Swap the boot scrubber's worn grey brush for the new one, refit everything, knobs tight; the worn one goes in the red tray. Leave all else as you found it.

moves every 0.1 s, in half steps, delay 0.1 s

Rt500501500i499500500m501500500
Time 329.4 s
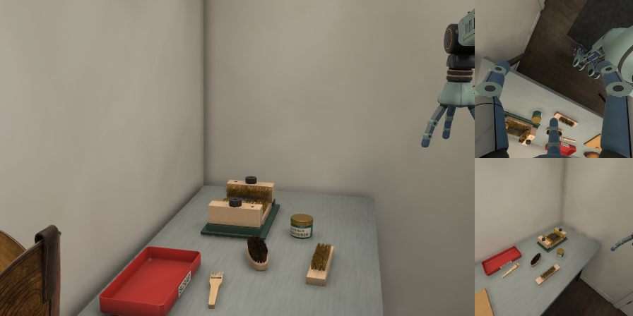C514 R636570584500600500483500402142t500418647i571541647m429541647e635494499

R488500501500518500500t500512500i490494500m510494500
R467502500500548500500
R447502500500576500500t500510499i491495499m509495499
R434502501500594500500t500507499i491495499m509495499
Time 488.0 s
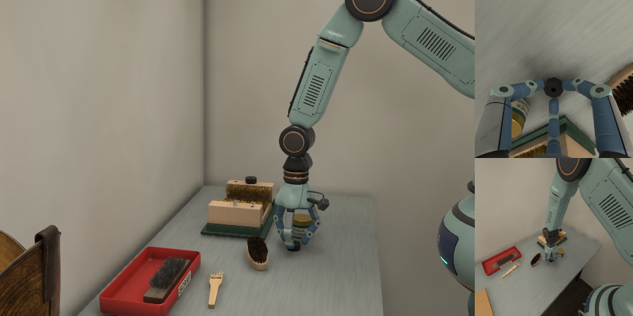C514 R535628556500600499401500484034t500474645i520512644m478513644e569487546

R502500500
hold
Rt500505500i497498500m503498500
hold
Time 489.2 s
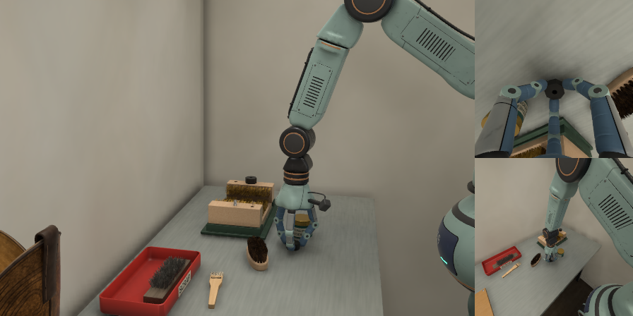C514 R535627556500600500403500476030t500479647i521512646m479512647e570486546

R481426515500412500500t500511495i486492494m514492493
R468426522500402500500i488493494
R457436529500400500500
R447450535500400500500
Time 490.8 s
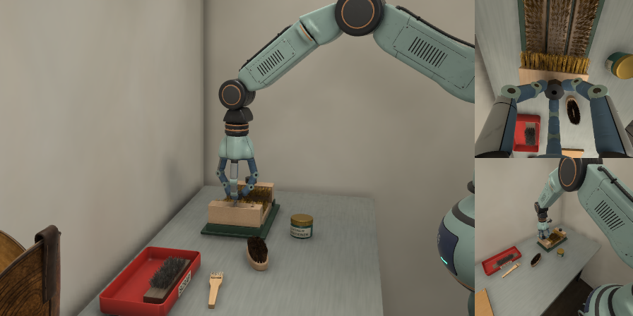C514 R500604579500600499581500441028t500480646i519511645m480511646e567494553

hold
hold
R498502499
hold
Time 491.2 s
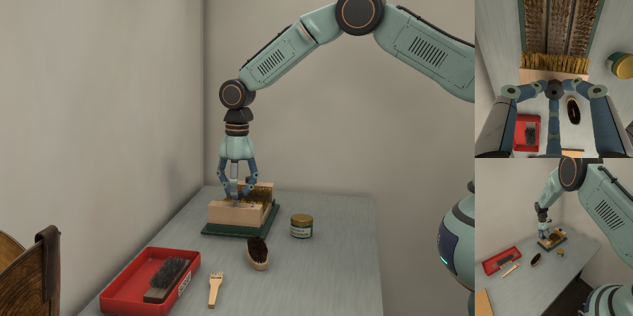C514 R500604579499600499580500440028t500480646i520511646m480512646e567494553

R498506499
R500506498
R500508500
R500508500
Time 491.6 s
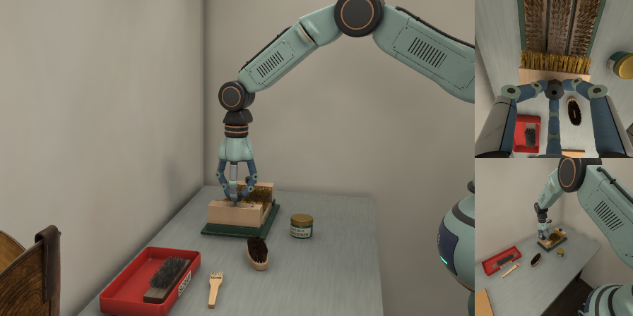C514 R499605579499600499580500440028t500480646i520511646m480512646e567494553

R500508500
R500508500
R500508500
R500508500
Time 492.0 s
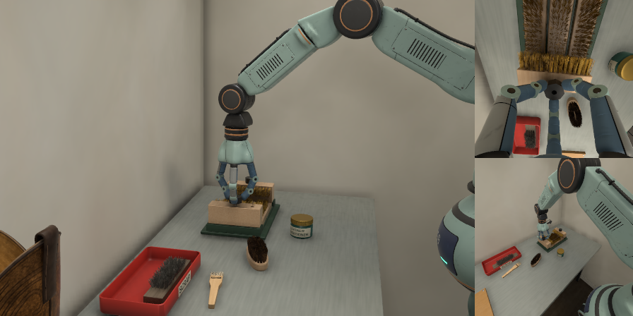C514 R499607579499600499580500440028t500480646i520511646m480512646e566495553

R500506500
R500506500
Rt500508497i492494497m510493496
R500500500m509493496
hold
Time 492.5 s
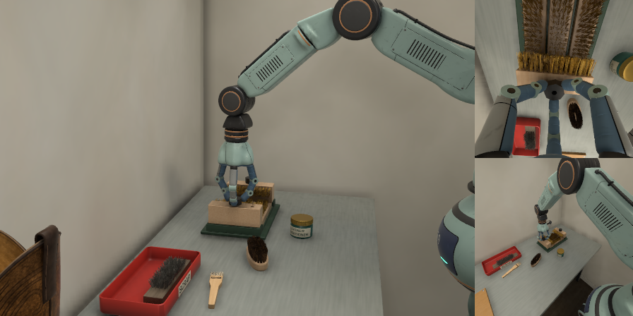C514 R499608579499600499580500440028t500480646i520511646m480512646e566496553

Ri492494496
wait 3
Rt500507497i493495497m508494496
R500500502500510500500
R500500502500550498500
R500500502500594498500
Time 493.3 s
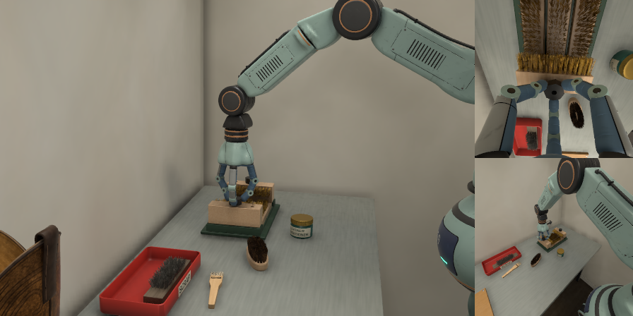C514 R499608579499600499576500434028t500480646i519511646m480512646e566496553

R500500502500614500500t500508497i492494497m510493496
R502500501500620500500t500509496i491493496m511492495
R502500501500620498500t500510495i489492495m512491494
R500502502500620498500
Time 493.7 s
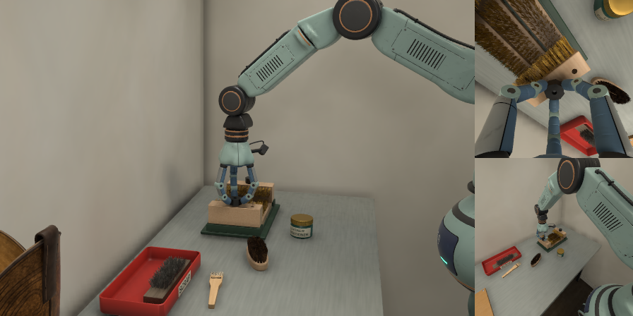C514 R500608579499600499502499400028t500480646i520511646m480512646e566496553

R500502500500620500500t500510496
R502500500500618500500
R502500501500620498500
R500500502500620498500
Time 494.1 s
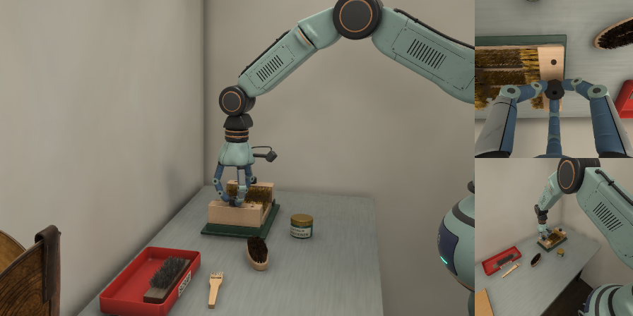C514 R500608579500600499423499436028t500480646i520511646m481512646e566496553

R500500500500620500500
R502500500500620500500i488493494m510490494
R502502500500620500500
R500502500500618500500
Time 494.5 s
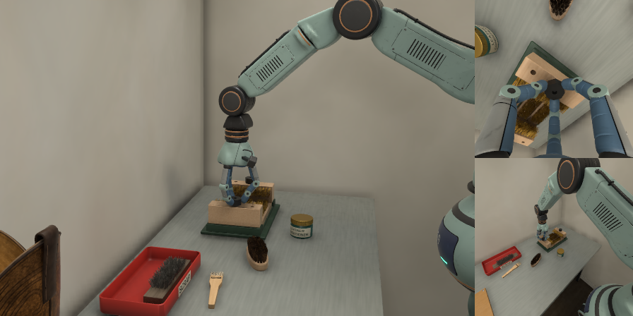C514 R500608579500600499402500519028t500480646i520511646m481512646e566496553

R500500500500620500500
R500500500500618498500
R500500502500620498500
R500500502500618500500i487494494m510490495
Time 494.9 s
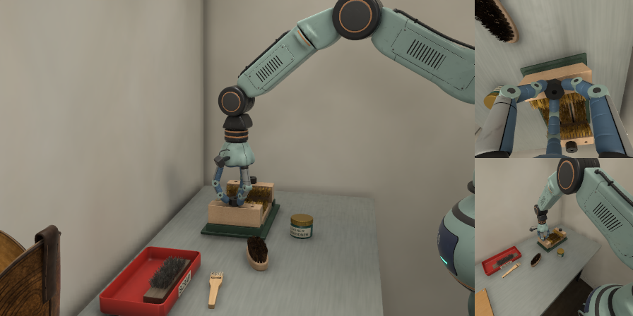C514 R500608579500600499463501593027t500480646i520510646m481511646e566496553

R500500500500620500500
R500500500500620500500
R500502502500618500500
R500500502500620500500
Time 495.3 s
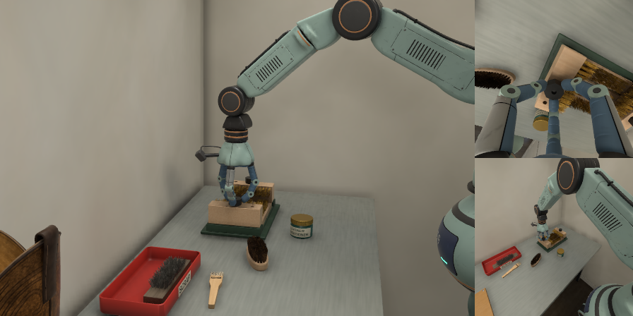C514 R499608579500600499539501592027t500479646i520511645m481511646e566496553

R500500502500620500500t500511495i489494495
R500502502500618498500
R500500500500618498500
R500500500500612500500
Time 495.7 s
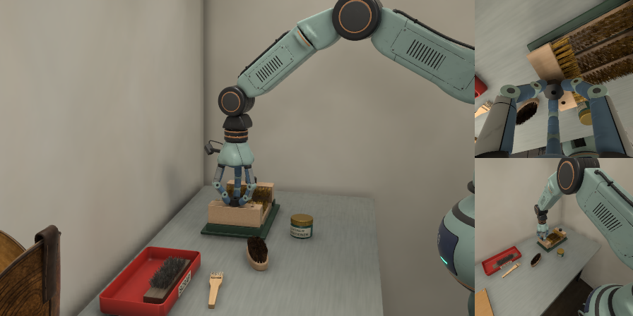C514 R499608579500600499596500527027t500479646i519511645m480510646e566496553

R500500502500570500500
hold
hold
R500500500502500500500
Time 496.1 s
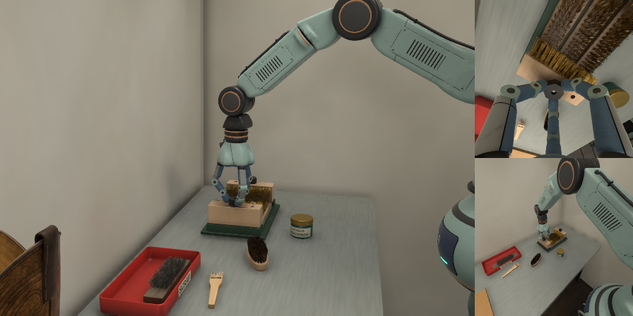C514 R499608579500600499599500485028t500479646i519511645m480510646e566496553

hold
R500500500500500500500
hold
Rt500509497i493495497m509494496
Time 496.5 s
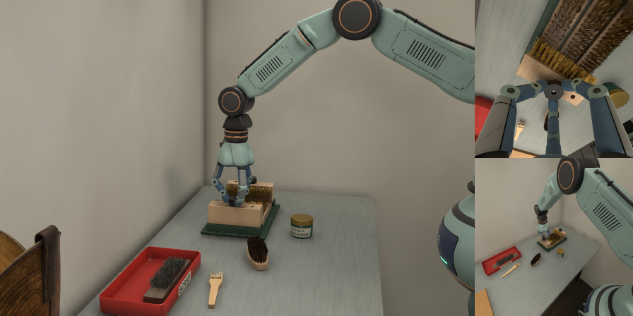C514 R499608579500600499599500485028t500479646i519511645m480510646e566496553

Rt500503499i497498499m503498499
R500500500500498500500t500499500i501501500m499500500
Rt500497500i503502500m497501500
R502500500500490500500t500495500i504502500m496502500
R502500500500448500500
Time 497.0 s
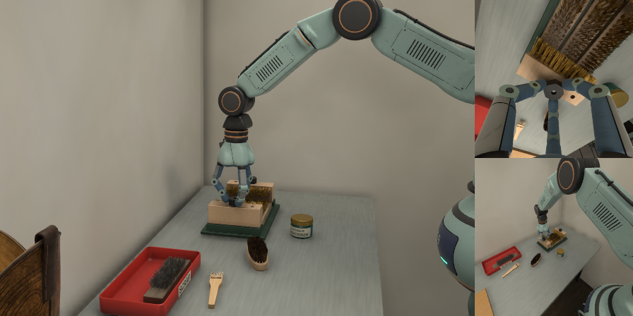C514 R499608579500600499599500487032t500477647i521513646m478511646e566496553

R500500500500404500500t500496500i501500500m498501500
R500500500500386500500i501500500m500501500
R500500500500382500500i501500501m500501500
R500500500500384502500
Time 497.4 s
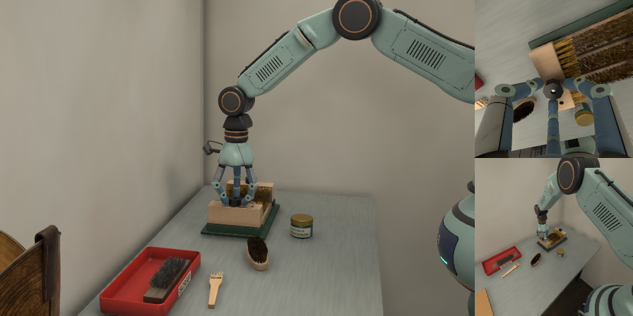C514 R500608579500600499585500553039t500472647i523513646m476513646e566496553

R500500500500380502500i501501501m500501500
R500500500500382500500
R500500500500382500500
R500500500500382500500
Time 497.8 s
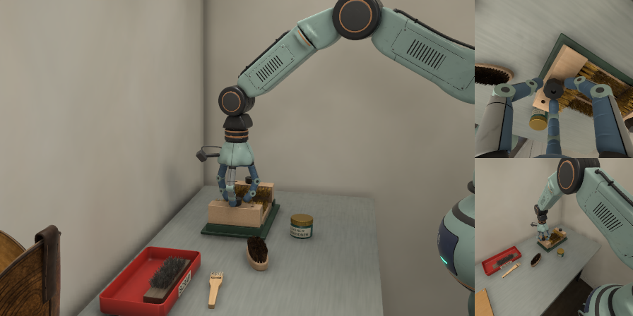C514 R500608579500600500512501599040t500472647i524514647m476514646e566496553

R500500500500382500500
R500500500500382500500
R500500500500380500500
R500500500500380502500
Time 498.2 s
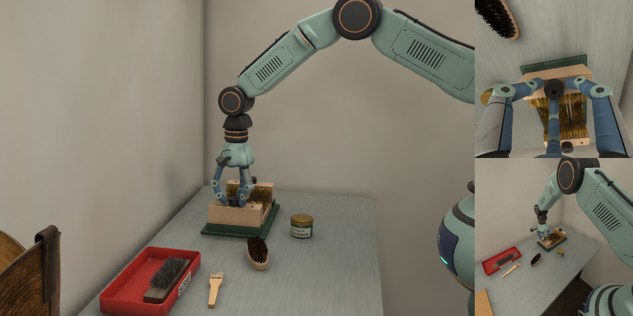C514 R500608579500600500423500564040t500472647i524514647m476514646e566496553

R500500500500382500500
R500500500500382500500
R500500500500380500500
R500500500500380500500
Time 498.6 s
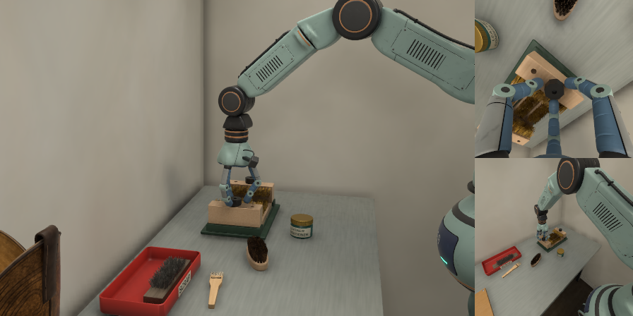C514 R500608579500600500402500480040t500472647i524514647m476514646e566496553

R500500500500382500500
R500500500500380500500
R500500500500380502500
R500500500500382502500
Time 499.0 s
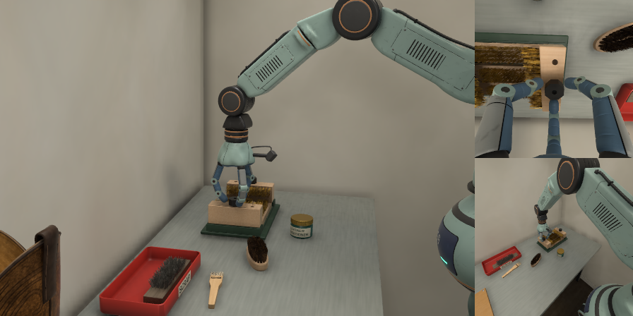C514 R500608579500600499444499417040t500472647i524514647m476514646e566496553

R500500500500382500500
R500500500500380500500
R500500500500382500500
R500500500500384502500
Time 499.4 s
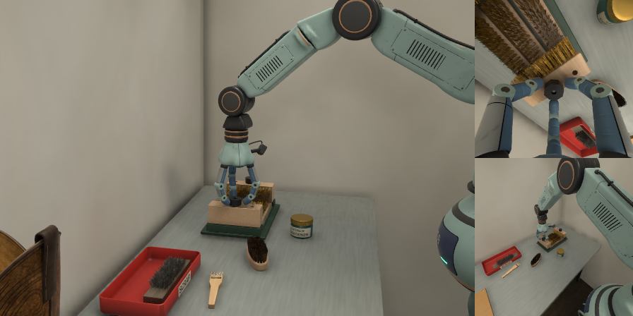C514 R500608579500600499530499405040t500472647i524514647m476514646e566496553

R500500500500390502500
R500500500500430500500
R500500500500476500500
hold
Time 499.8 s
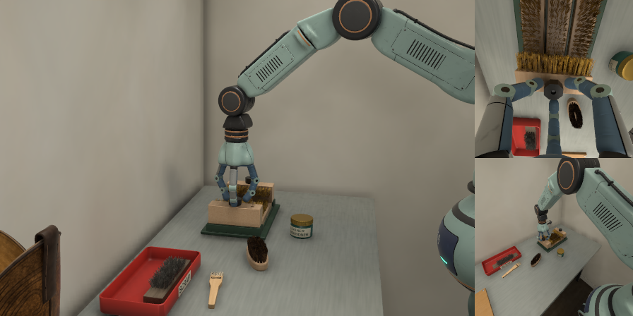C514 R500608579500600499580500441040t500472647i524514647m476514646e566496553

hold
R500500500500502500500t500505500i495497500m504498500
hold
R500500500500504500500t500505500i495497500m504498500
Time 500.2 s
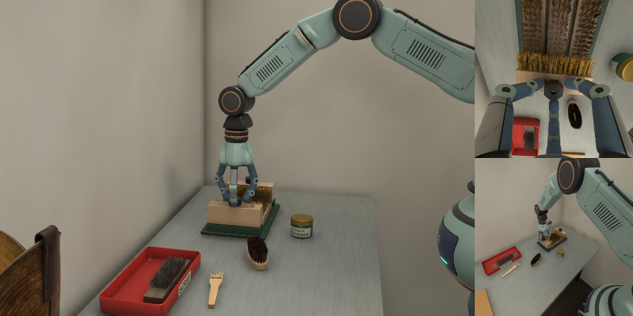C514 R499608579500600499580500441036t500474647i522513647m477513647e566496553

R500500500500512500500t500505500i495497500m504497500
R500500500500548500500t500501500i495497500m504497500
R500500500500586500500t500502499i497498499m502499499
R500502500500606498500t500505498i493496496m506496497
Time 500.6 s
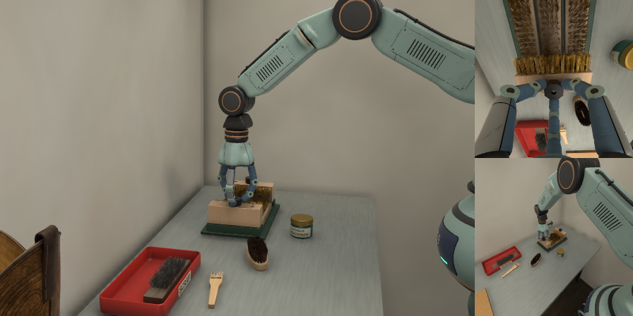C514 R500608579499600499563500423029t500477647i519511648m480512647e566496553

R500502500500610498500t500509496i488494493m510493494
R498500500500612500500t500511495i485493492m513491493
R498500500500610500500i485494493
R498498500500610500500m512491494
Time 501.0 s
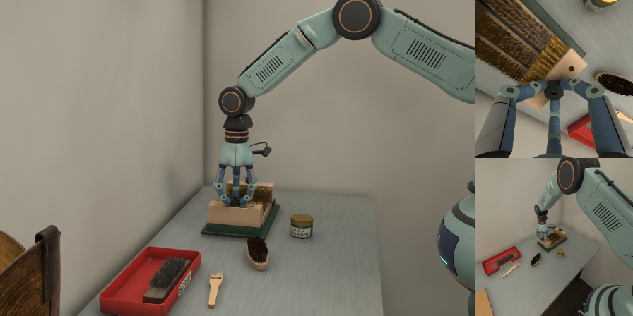C514 R500608579500600499486499401027t500479646i519509646m481512646e566496553

R498498500500610500500m512490494
R499500502500608500500t500509496
R499500502500610498500i484495493
R499498502500610498500
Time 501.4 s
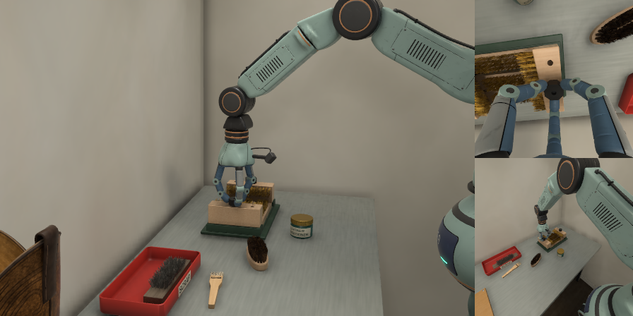C514 R500608579500600500418499443027t500479646i519510646m481512646e566496553

R499498502500610500500
R499500502500610500500
R501500504500610500500
R501498504500612500500
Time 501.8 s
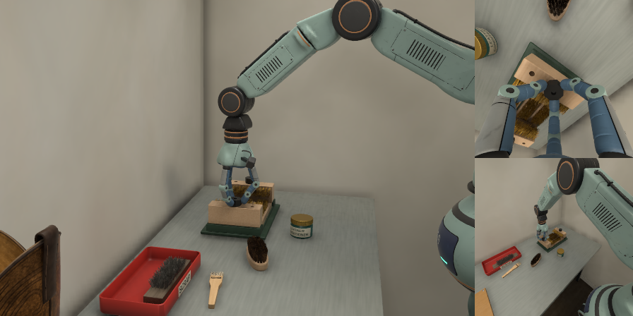C514 R499608578500600499402500521027t500479646i519510646m481512646e566496553

R501498504500612500500
R501500504500610500500
R501500504500610500500
R503498503500612498500i484496493m511490494
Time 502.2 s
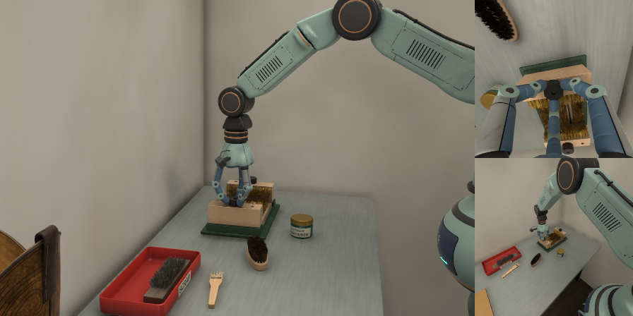C514 R499608579499600500449500586027t500479646i519509646m481511646e566496553

R502500501500610498500
R502500501500608500500
R502498501500612500500
R502500501500610500500
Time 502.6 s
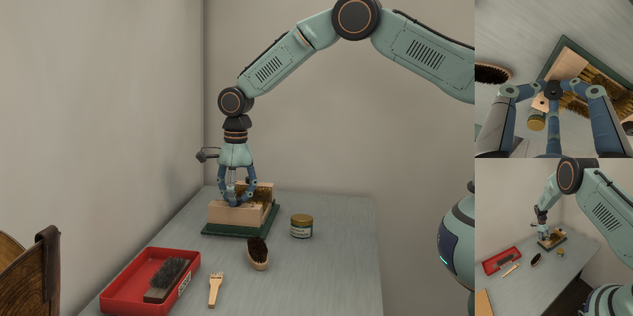C514 R499609579499600499529501596027t500478646i518510646m481511646e566496553

R502500501500610500500
R504498499500610498500
R502500500500610498500
R502500500500610500500
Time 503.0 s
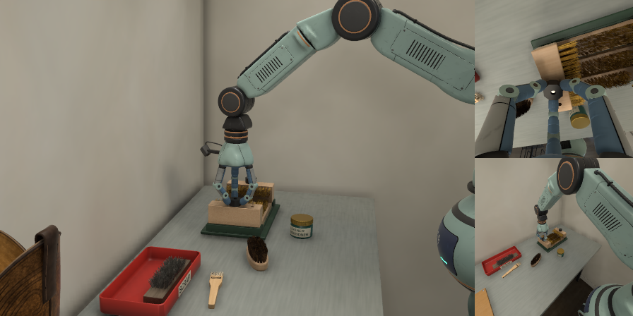C514 R499609579500600499590500544027t500478646i518510646m480510646e566496553

R502498500500604500500
R501498498500566500500
R500500498500522500500i485497494m513492494
hold
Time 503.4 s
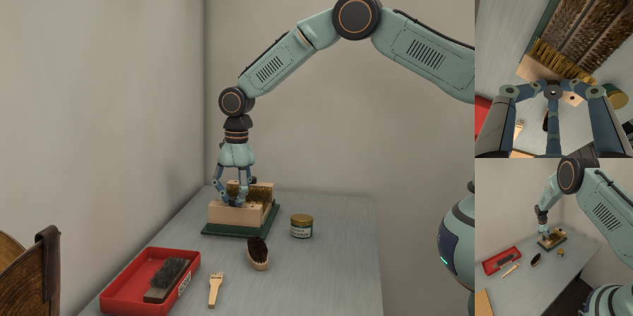C514 R500609579499600500599501485027t500478646i517510646m480510646e566496553

hold
Rt500508497i489497495m510494495
R500498498500498500500t500503499i496499499m503498499
R500498498500496500500t500499500i501500500m499500500
R501498498500488500500t500497500i503502500m497501500
R501498498500448500500t500495500i504502500m496502500
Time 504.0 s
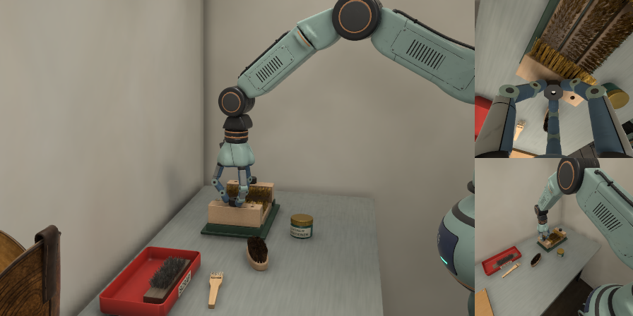C514 R499608579499600499599500486029t500478646i518511647m479511646e566496553

R500500498500404500500
R500500500500386500500m498501500
R500500500500382500500i503502500m499501500
R500500500500382502500t500499500m500501500
